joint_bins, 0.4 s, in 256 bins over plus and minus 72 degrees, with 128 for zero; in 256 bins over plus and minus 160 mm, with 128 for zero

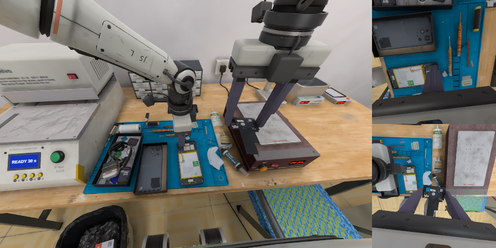R joints 146 39 -120 113 -48 85 69, 360 -170 202, 0 0 -100, -15 -99 0, 70. L joints 130 -6 -136 91 -38 52 154, 431 -14 27, 1 1 -100, 100 5 1, 0. Torso joints 196. Base. Head -5 46. Camera 151 -7 416, 69 -6 -72, -9 -100 0

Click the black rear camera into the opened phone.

128 128 128 128 128 128 128 133 128 128 128 128 128 127 128 30 129 128 128 128 128 128
